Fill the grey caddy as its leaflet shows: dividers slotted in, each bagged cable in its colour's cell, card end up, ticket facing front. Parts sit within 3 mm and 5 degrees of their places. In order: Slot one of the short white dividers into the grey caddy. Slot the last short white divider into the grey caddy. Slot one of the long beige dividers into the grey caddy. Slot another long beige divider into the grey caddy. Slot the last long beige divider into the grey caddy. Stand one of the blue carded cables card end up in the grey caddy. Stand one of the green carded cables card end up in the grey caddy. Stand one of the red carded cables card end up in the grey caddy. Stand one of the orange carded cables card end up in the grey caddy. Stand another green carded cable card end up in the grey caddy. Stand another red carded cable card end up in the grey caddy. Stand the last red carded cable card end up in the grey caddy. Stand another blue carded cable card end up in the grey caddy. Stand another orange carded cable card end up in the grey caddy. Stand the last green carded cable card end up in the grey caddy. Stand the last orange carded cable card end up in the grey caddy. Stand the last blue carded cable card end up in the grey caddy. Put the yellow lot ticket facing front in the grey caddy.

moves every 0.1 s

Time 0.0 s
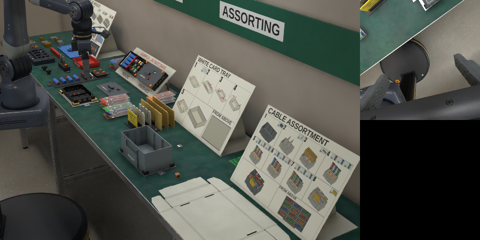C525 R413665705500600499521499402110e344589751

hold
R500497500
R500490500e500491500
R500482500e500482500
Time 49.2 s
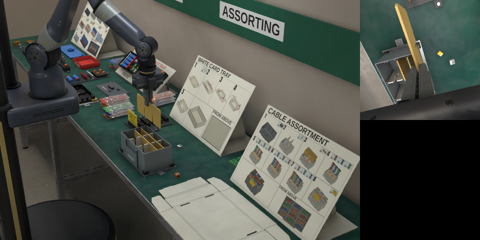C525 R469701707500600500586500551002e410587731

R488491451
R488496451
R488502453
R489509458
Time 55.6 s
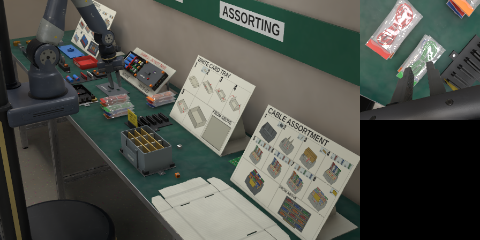C525 R430714790518598504598483491024e392578770

R488501553506509497500
R487502553506508496500
R487502553507507496500
R487503553507507496500
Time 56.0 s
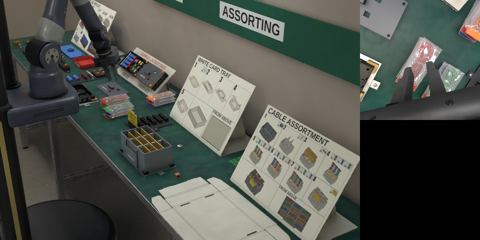C525 R425715813524596510595479477024e389580781

R488503554508508496500
R488503552508508497500
R487503553509508497500
R486503553510507496500
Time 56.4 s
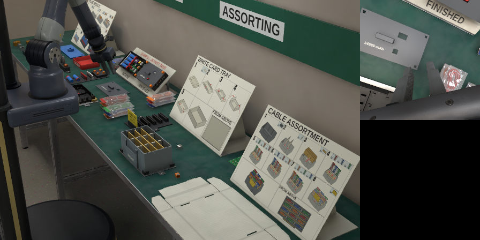C525 R419716837531593518590477463024e384585794

R486503553510507496500
R487503552510508496500
R487503552510508497500
R486503553511508497500
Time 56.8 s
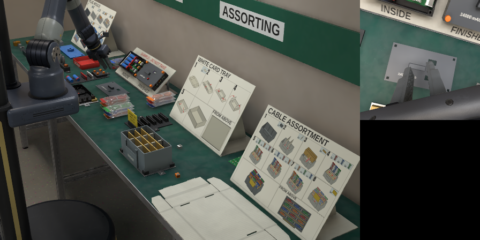C525 R413718860539588526584478450024e378592806

R486504553511508497500
R486504551511508497500
R486504552511508497500
R486504552511508497500
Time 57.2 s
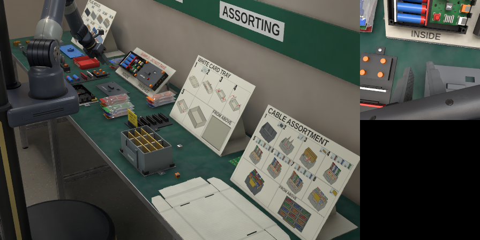C525 R407720884547581535576483437024e372601817

R485505552511508498500
R486505551510508498500
R487506550510509498500
R488507549510509498500
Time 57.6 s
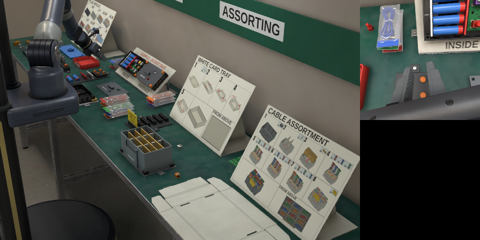C525 R401723907555574540566491425024e366615828

R491508545509509498500
R495509539508509498500
R502510527506507498500
R506510516504504499500
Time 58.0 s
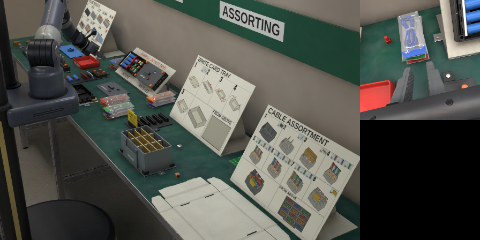C525 R399727924562568540555498417024e362632836

R506506507
hold
hold
hold
hold
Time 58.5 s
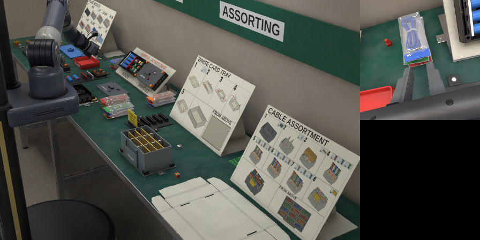C525 R400729926563567540554500416024e363635837

hold
R500498498
hold
R500499498
hold
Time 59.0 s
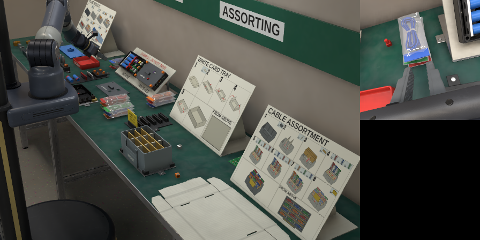C525 R400728926563567540554500416024e363634837

hold
R500499499500500500540
R500499499500500500540
R500499499500500500538
hold
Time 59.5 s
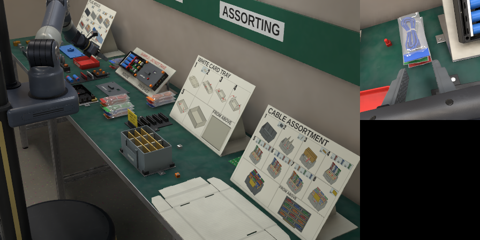C525 R400728926563567540554500416046e363634837

hold
hold
hold
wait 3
R501500499
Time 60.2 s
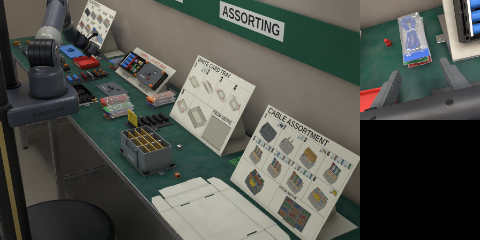C525 R400728926563567540554500416066e363634837

R505502503
R509506508
R511508510
R511508509
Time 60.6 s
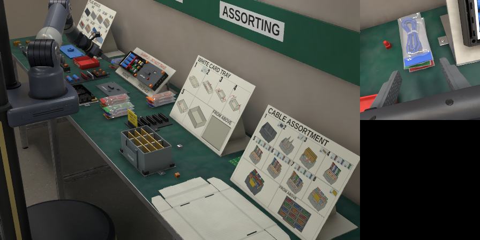C525 R403731929563567540554499416066e365639839

R510507508
R509508507
R509509506
R508507504
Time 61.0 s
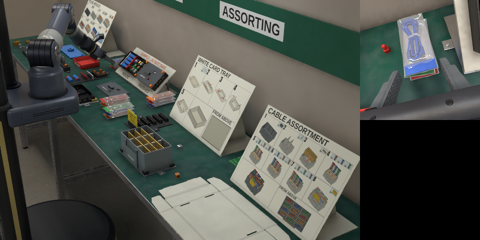C525 R408735932563567540554499416066e367646840

R505504501
hold
R500499499
hold
R500499499501500500487
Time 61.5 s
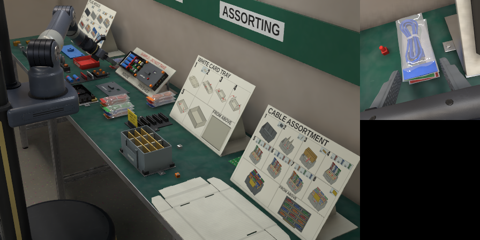C525 R409736933563567540554499416066e368648840

hold
R499499499500500500500
hold
R500499499
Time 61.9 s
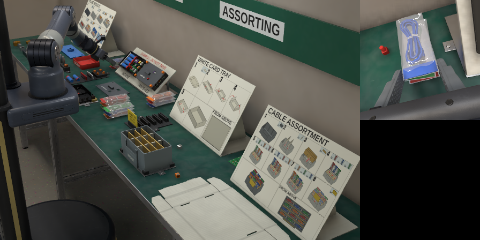C525 R409736933563567540554500416056e368648840

hold
hold
hold
R499485499500500501500
R499470497499500501500
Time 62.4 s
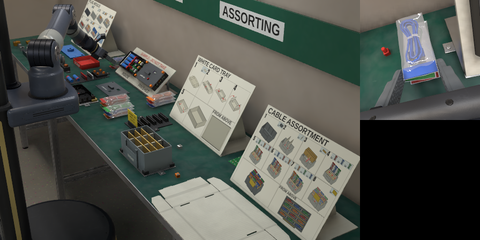C525 R409735933562567540554500416056e368646840

R499457490498500502500
R499453482498500504500
R499452473498499505500
R500456465497499504500
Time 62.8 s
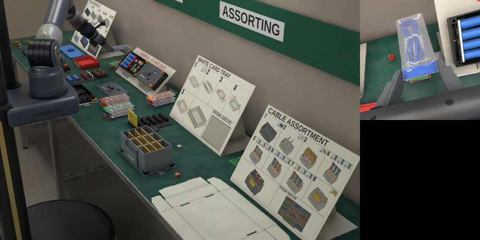C525 R408713924558572539555501417056e369625834

R502462458496499504500
R504467453496499505500
R506473450497499505500
R508477448497499504500
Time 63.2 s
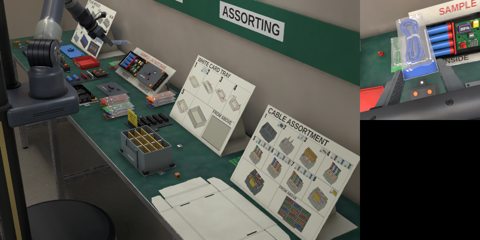C525 R410700904552577537557500418056e371603819

R510481447496499504500
R511483446496499505500
R513486447496499505500
R514488446496499505500
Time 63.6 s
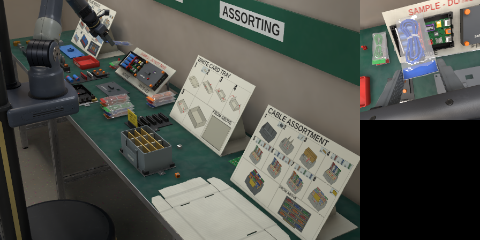C525 R415693881546582533559500419056e374589803

R515490445496499505500
R515492446495499505500
R516494446495499506500
R517495445495499506500
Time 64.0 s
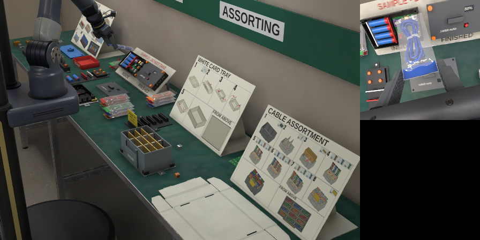C525 R421690858538588529560500420056e376580787

R517495446495499506500
R517496446495499506500
R518497447495499506500
R518498446494500507500
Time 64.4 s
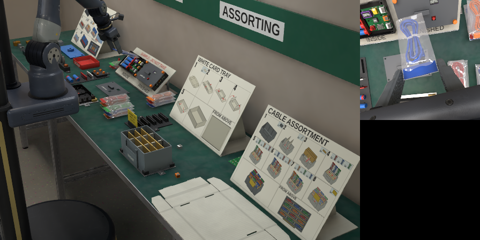C525 R429689834529593523562500421056e377575773

R519498447494500507500
R519499447494500507500
R519500447493500507500
R519500447493500507500
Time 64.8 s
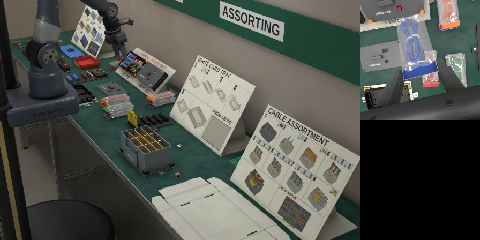C525 R436689811518597514562500421056e378573764

R520500447493500507500
R520500447493501508500
R520501446492501509500
R520501446492501508500
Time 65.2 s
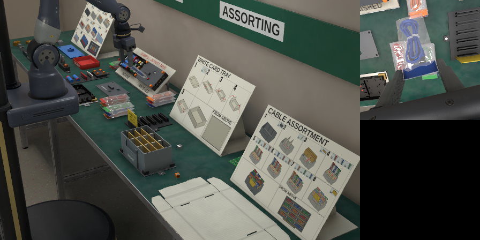C525 R445689788506600505561501421056e383574760

R521501446492501508500
R520501447492501509500
R520501446492501509500
R520501445492501509500
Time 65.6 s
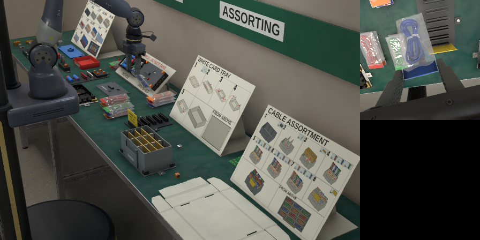C525 R453689764492600495560501420056e392576756

R520501446491501509500
R520501446491501510500
R520501445491501510500
R519501446492501509500
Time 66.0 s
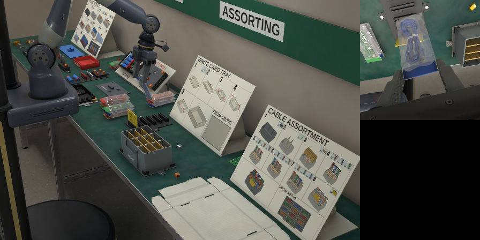C525 R461690741477596484558501419056e405581751

R519501445492501509500
R518500446491501510500
R518500446491501510500
R518500446492501509500
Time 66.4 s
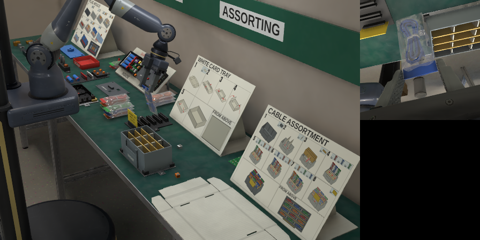C525 R468690718463589475557501418056e418590743

R517500445492501509500
R516499445492501510500
R515499446492501510500
R513499450492500509500
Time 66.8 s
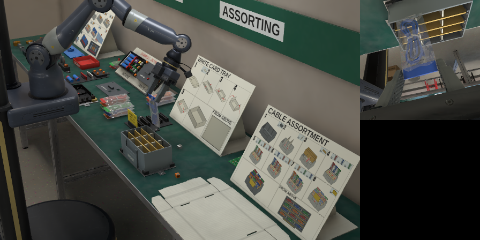C525 R474690694449580468555501416056e430603734

R509501462493500508500
R505502476495500506500
R503502489
R500500497498499501500
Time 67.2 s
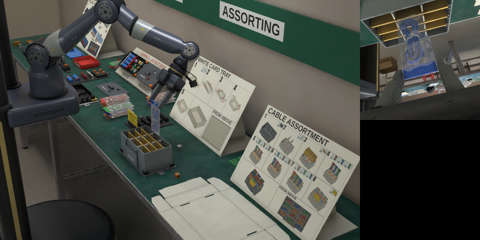C525 R476690685443574464555501416056e436612729

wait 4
R499500501
hold
hold
R499499501
hold
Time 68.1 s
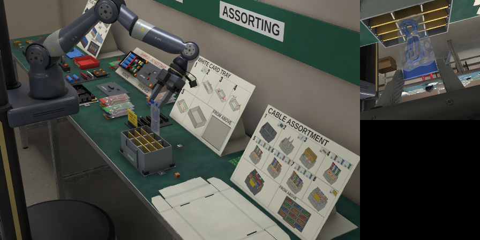C525 R476691685444574463555500417056e436612729

hold
R498504501500500499500
R497509501
R498513501500500499500
R499517501
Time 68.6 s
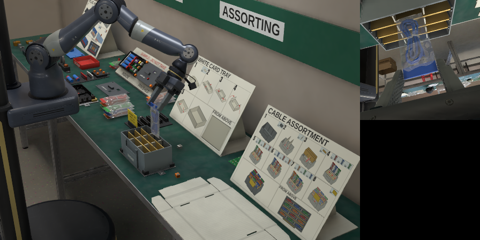C525 R476694685444574463555499417056e436612729

R499523501
R499527500
R499527500
R499525500
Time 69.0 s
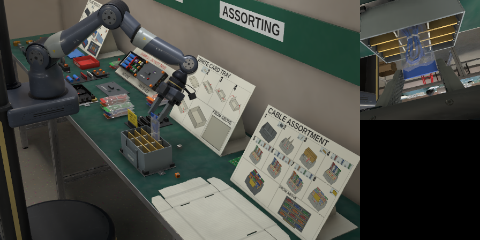C525 R476705685444574463555499417056e439618728

R499521501
R499516501
R499510500
R499507500
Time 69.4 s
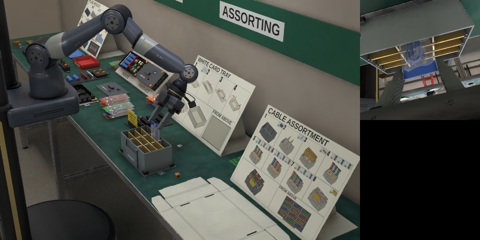C525 R476713686444574463555500417056e441622728

hold
hold
hold
R499500500500500500503
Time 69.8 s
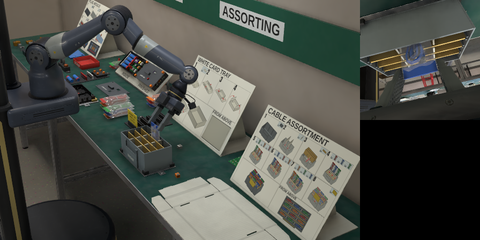C525 R476714685445574463555499417056e442622727

hold
R499499500
hold
R499493500
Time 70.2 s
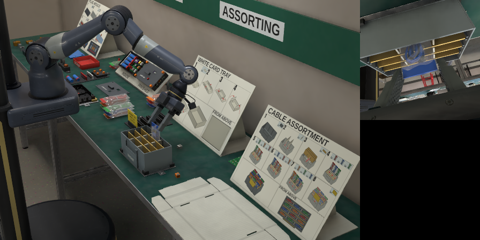C525 R476714685444574463555500417059e442622727

R499484500
R499478502
R498478504
R494485512501501499500
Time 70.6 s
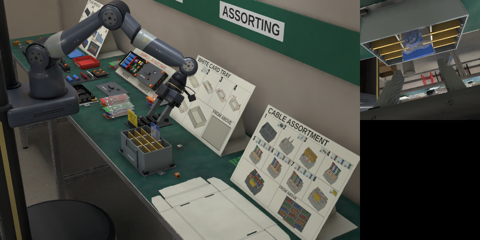C525 R476706686445574463555499417059e439618728

R489495526
R484502538500500499500
R481504546500500499500
R480504549
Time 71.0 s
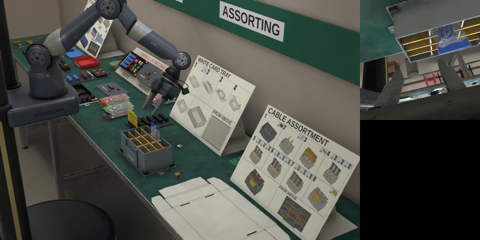C525 R469706704446576463555499416059e436610736

R481504550501500499500
R481505550
R481505551500501499500
R481505550
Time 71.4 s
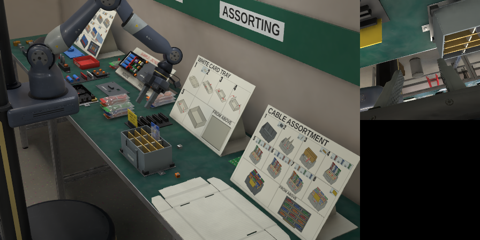C525 R462709726447576463555498416059e433604748

R481505550
R481506550501501499500
R482505550501500498500
R482505550501500498500
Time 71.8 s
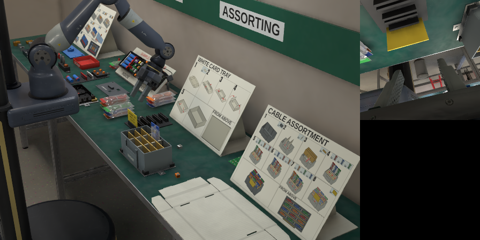C525 R454711748449578463555497417059e430602760

R482506550501501498500
R483506550501501498500
R483505549502500498500
R483506550502500497500
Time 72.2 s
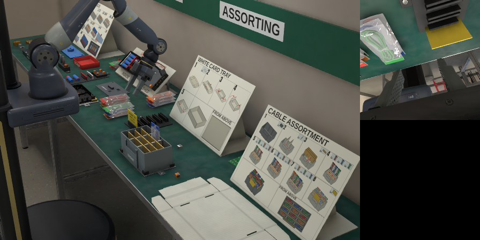C525 R448714768451579465555497416059e427601772

R484506550503501496500
R484506550503501495500
R484506551503500495500
R484507550504500495500
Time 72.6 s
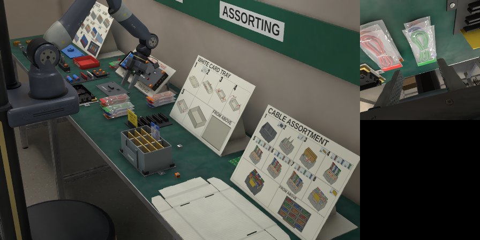C525 R441717791456584467554495416059e421601784

R485507550505501494500
R485507551505501493500
R485507551505501492500
R485506550506500491500
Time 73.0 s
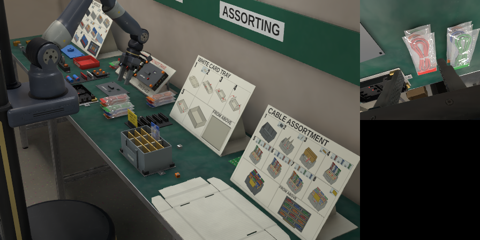C525 R434720816466590474553495415059e414602795

R485506551506500490500
R485506551507501490500
R486507551508501489500
R486506550508500488500
